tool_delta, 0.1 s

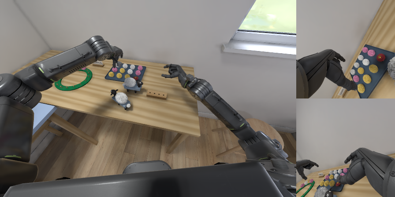R 88 325 433, -91 25 33, 28 -23 93, 27, tips 13 12 104, 13 67 106, 6 37 62, -8 34 55, -18 33 50. L -177 328 531, -23 91 35, -40 24 -88, 49, tips 12 3 105, 12 -81 106, 5 -36 62, -8 -34 56, -18 -33 50. Base. Camera 517, 0 79 61, 100 0 0

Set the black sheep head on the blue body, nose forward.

R504502493500500500501t500500500i500500500m500500500r500500500l501500499 L500500500500500500499t500500500i500500500m500500500l499500500 B500500500
